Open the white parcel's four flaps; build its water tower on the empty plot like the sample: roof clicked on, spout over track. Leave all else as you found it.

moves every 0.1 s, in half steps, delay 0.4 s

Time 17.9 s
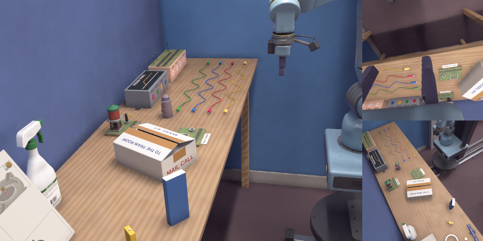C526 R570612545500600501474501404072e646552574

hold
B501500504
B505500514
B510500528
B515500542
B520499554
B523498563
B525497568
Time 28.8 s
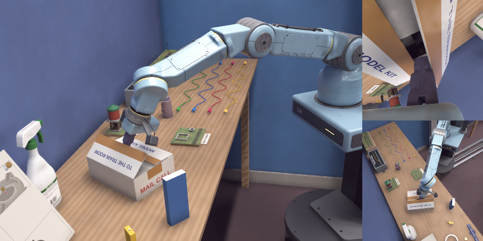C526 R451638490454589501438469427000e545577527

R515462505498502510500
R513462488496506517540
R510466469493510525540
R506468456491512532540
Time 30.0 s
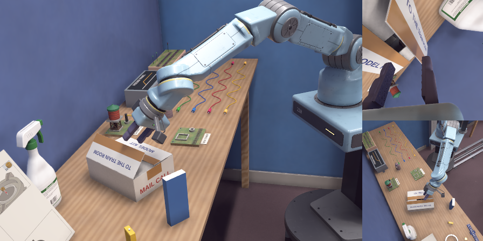C526 R455625481431572501444447436044e559563517

R499502501
hold
R499502501
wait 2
R502514493501508510486
R503528486505514520470
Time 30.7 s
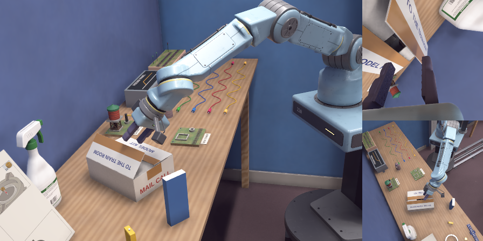C526 R455626481431572501444447436044e559563517

R502536482505514523500
R496528490503514521471
R496520496502508514500
R500512497
R504502504501500499500
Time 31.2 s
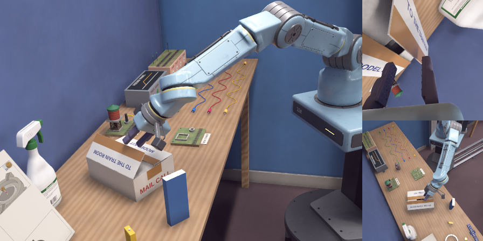C526 R455629479424565507446444438030e563570508

R507498505507498493497e494488511
R513496505516494488500e492480518
R519496509522490483500
R526494514528488477500
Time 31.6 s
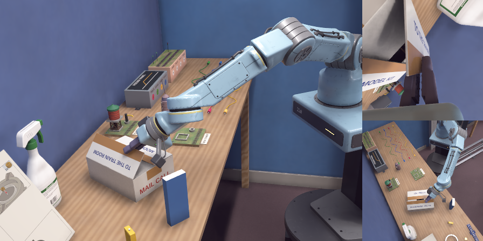C526 R454633478420558511448440440004e565575503

R532494514534486475500
R532494514538484473500
R533496513541484474500
R535498511544486474500
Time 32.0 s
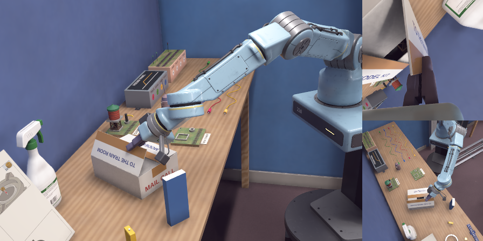C526 R457631480424563514446450432001e564571506

R535500509546486474500
R531502504545486475500
R527504503543486479500
R523504501540488482500
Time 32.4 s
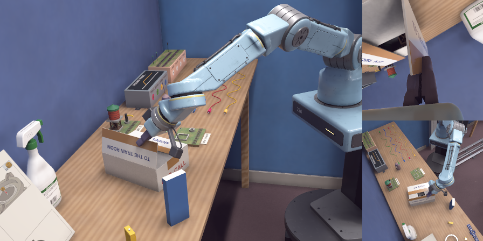C526 R465630483437573527448486416001e564567509

R516506499536492483500
R507504499527496488500
R506504497519498494500
R503502497510498496500
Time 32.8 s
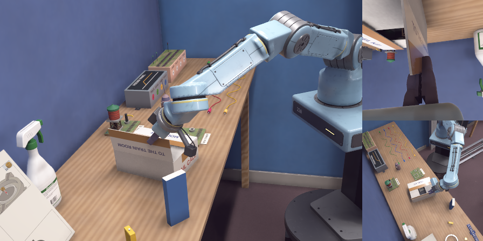C526 R471630484446572543456519412001e564572506

hold
hold
hold
hold
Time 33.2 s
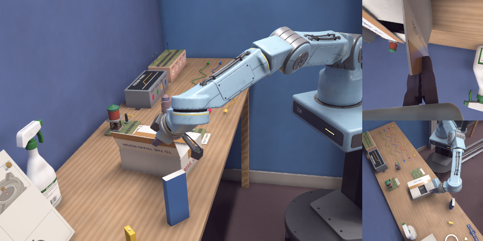C526 R474631483451566556463542418001e563582503

hold
R500498500
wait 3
R499500499501498501503
R495502494501498501511
R494510484493494501500
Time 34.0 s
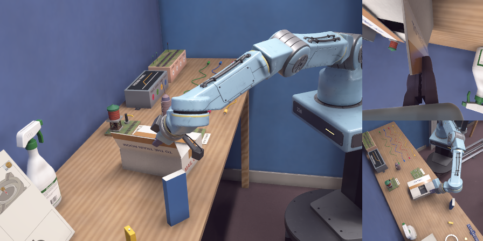C526 R474631483451566557463543418001e563582503

R491518476484490501510
R489518470476488500500
R487520468473486497507
R491518473472486496500
R495516474473488495504
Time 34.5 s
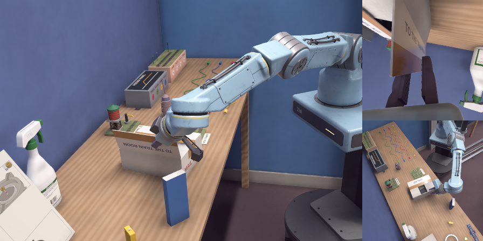C526 R473632481449568553466540415019e562582503

R497514479476488492500
R496512484479490492500
R499506493485492492500
R500504497490494495500
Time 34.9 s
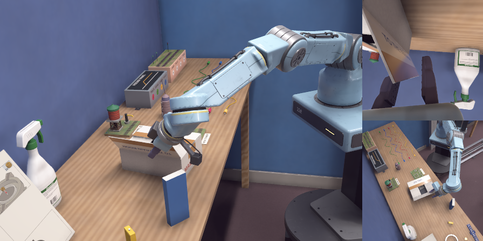C526 R470636475446576536474525407031e561579506

hold
R500502500
hold
hold
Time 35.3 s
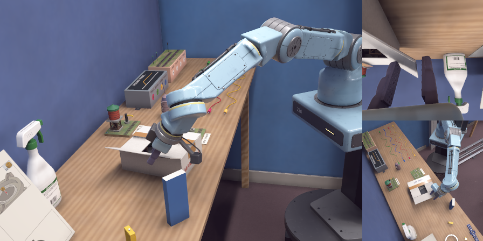C526 R470638472449583520482512402035e559574510

R501482501499504499521
R501460504494508497500
R502436520493512495500
R502428541496514493500
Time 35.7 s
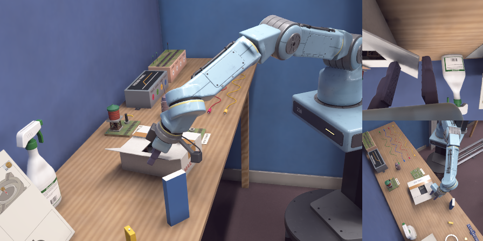C526 R470639472449584517483510402035e559573510

R504442570503518486500
R506468589511522482500
R508496601518524478500
R511518598521522475500
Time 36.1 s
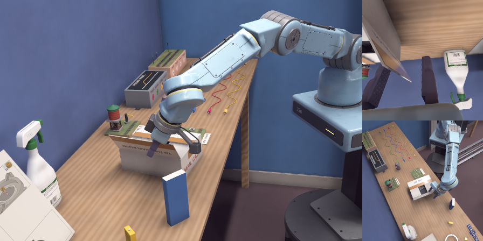C526 R470631474451586518478508403056e559569512

R506548578518516475500
R502568555515508478500
R501564534511504482500
R501544518508502488500
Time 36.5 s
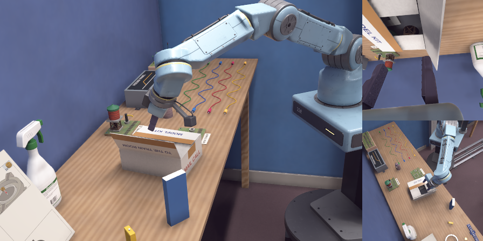C526 R472623492466589530465517408056e558562519

R501522510
hold
hold
R499500499
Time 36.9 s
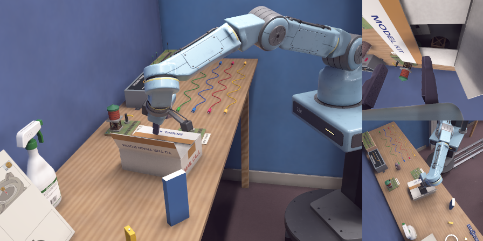C526 R473635505483589542461533414056e552570521

hold
hold
R505518506
R509534513501500499500
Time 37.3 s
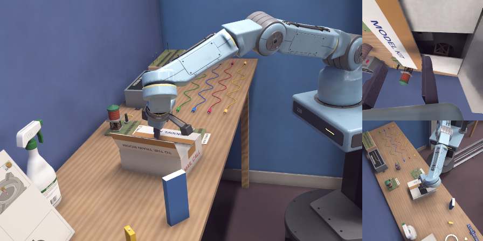C526 R473637506486589544462536415056e551573521

R511540517
R509536519
R508520515
R505504509500500500496
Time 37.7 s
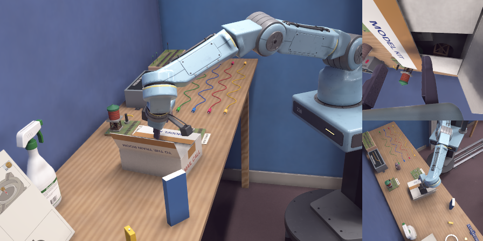C526 R474640507486589544462536415056e551573520

R501490504
R500484503500502500484
R501476504
R504470507499500499480
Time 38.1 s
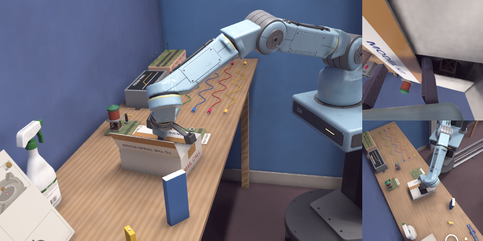C526 R475646510486589544462536415056e551571521

R506462513499500496500
R509458519499502496480
R510460526
R514464530497500497488
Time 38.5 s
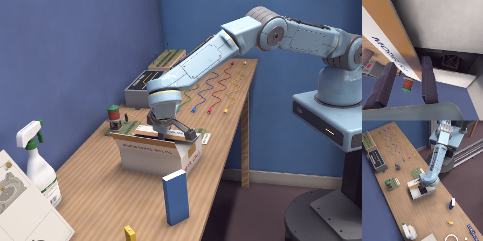C526 R476643511486589544461536415039e552569521

R515470535493500498500
R514476533489502502500e512446540
R513486529476502509500
R510492523463502515497
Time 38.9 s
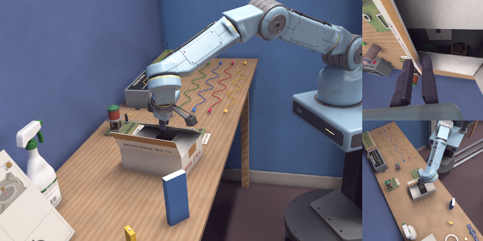C526 R477634515489589543462536415013e554562524

R512494519457508521500
R512500513455514522500
R512506508455518522500
R513510505455518522500
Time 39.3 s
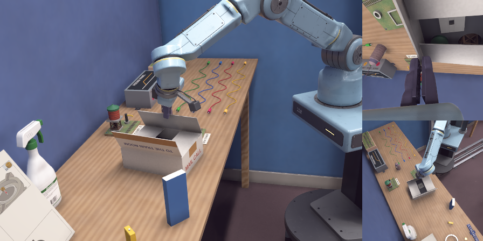C526 R480629522487593533460526412003e557549533

R515516505455516525500
R514518506458514525507
R508514503474508516500
R503508500
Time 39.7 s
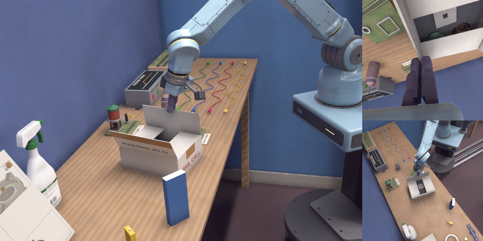C526 R484628526470595501450485414002e564533549

hold
R501500501500500497517
R504508507503498492500
R508516515508496485500
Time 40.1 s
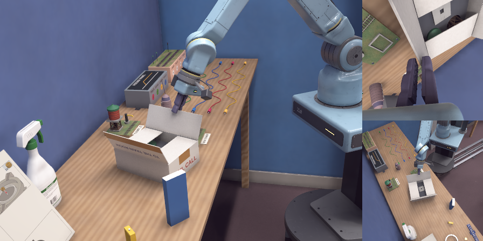C526 R486630527455588482448458425013e565530557

R509520516511496482500
R511520515511498482500
R508522512511498482500
R507524510508498482500
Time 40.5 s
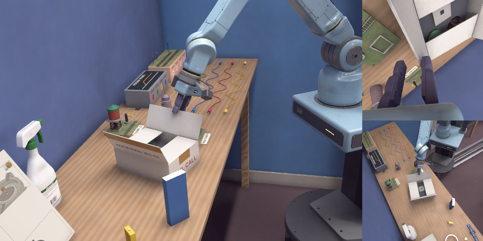C526 R487631527458589482448460425030e565530558

R503518506506498486500
R503510503505498493500
hold
hold
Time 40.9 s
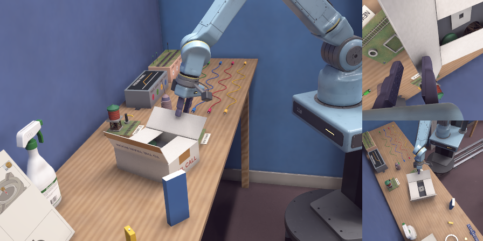C526 R489635530470595488445473421030e562533557

hold
R493482493503508497505
R488464484509516495500
R483448470511530498500
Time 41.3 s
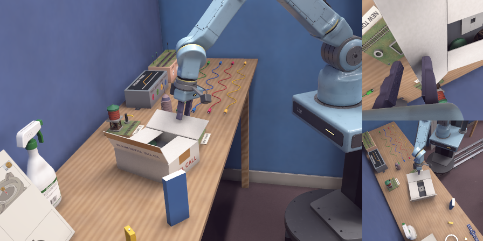C526 R489638531477597491444479420030e560535556

R478442464513546502500
R474446459507556507500
R469456455497562511500
R464474457478556512500
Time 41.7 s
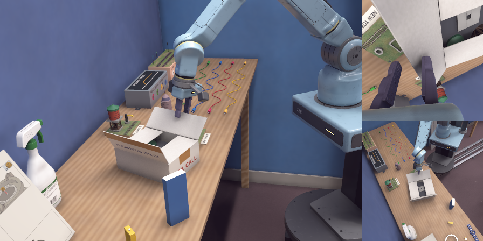C526 R488634530478598495439483422035e561535553

R462492459460550515500
R459502464451548518500
R460508466451546518500
R460522474464550520500
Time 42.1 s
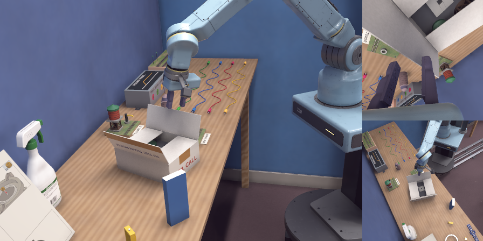C526 R481621520474596508412480456035e565538538

R461536487479558519500
R466552493494562517500
R471560504502562514500
R478550506504550513500
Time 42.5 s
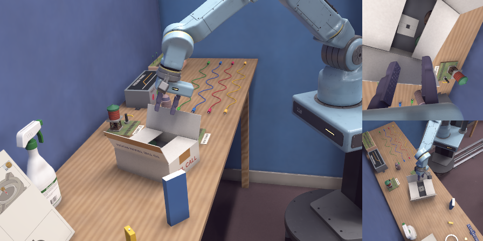C526 R474622512463592489408462494035e563539539

R486534505504534510500
R493516507503518506500
hold
hold
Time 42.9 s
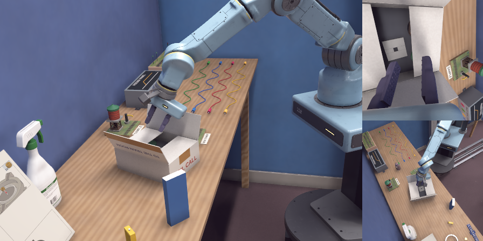C526 R466632511448585505423450540035e564553519

hold
hold
R499502501
hold
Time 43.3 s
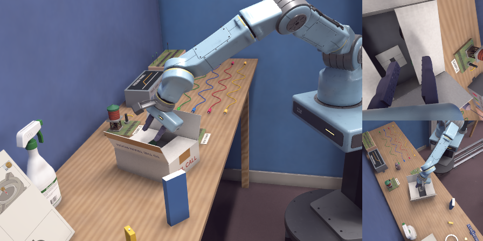C526 R464635511446583512430447548035e565557515

hold
hold
R490512507503500503500
R478524515503498506500
R474534519
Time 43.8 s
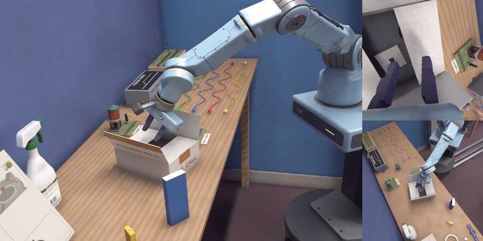C526 R464636512446583512430447548035e565557515

R477530516501500501500
R484518509
R491502505
R496488504
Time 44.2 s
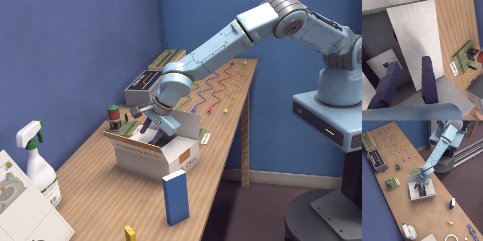C526 R461640514443581513431445547035e562561515

R497484500497498500500
R496476501485494495500
R493470507469490490500
R487466512458486487500e453442627
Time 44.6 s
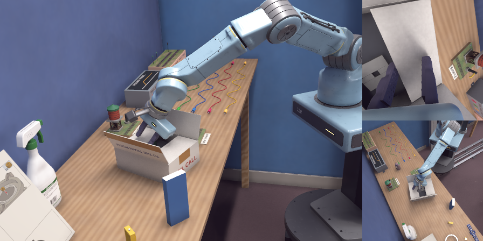C526 R458641516443581514431444546035e560563516

R483466511454486488500e449458639
R475466514451488488500
R474470516451490488481
R483476511455492492500
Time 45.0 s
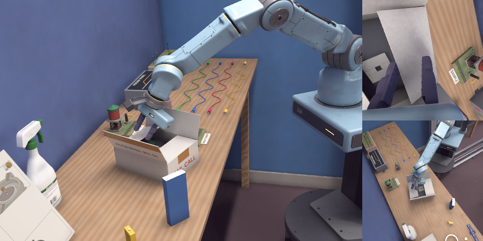C526 R457637517447585498426455550035e557557525

R496482504462494494472
R501488499476496498500
R500496500492498500500
hold
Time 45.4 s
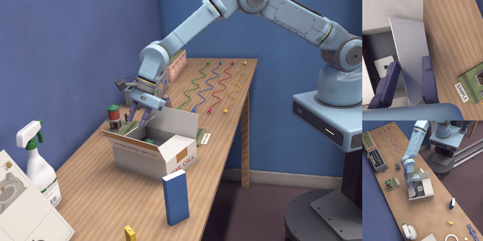C526 R452631520456581461419483556027e545552559

R499500501499500499500
R491500508489500485500
R484500512480500469500
R478504515475500461500
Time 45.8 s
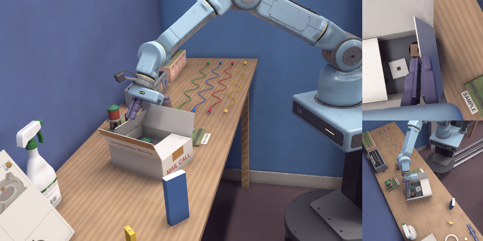C526 R453629519458577452418490556004e544552565

R480504513473498462500
R481508512476498465500
R483508511477500466500
R488508508486500475503
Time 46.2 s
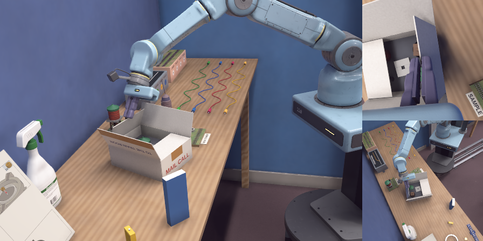C526 R450629521470578445418508556004e541557567

R494506505493500490509
R493508504503500506500
R481512512511500517509
R472516517516500523500
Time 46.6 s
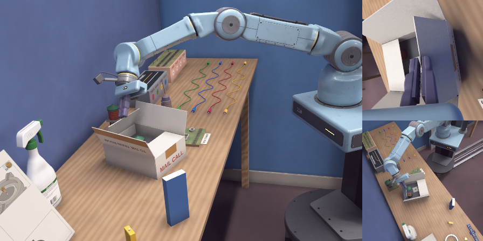C526 R446630524489572431423538552004e532575570

R471518519517500525506
R472518517515502522500
R477518516512502516500
R483516511507500510500
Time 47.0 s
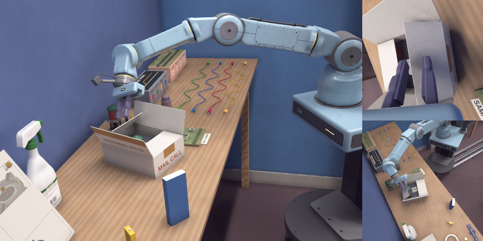C526 R443633526483574435420529553022e531580570

R491512505503500506500
R497510503
hold
hold
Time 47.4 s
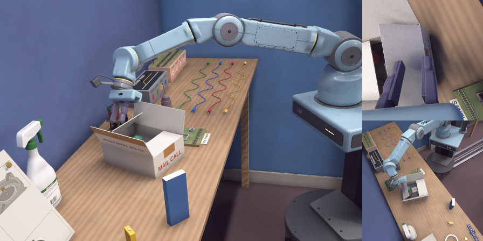C526 R438636529474577442418514556027e531580570

hold
hold
hold
R499498499
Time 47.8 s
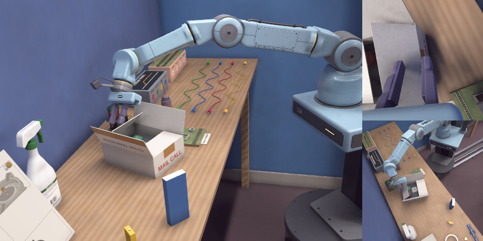C526 R437638530473577442418513556027e530581570

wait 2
R500498500501500501500
R497484503504500504500
R496464504508500509500
R496444504515500516500
R499434499520500522500
